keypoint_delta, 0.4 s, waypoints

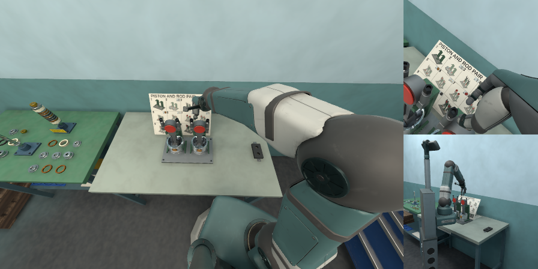R -37 492 464, -21 98 0, -15 -4 99, 12, tips 15 28 124, 15 66 125, 7 43 74. Base. Head 26 55. Camera 842, 0 82 57, 100 0 0

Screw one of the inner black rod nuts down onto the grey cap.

R505484486628491514597503499t500500500i500500500m500500500
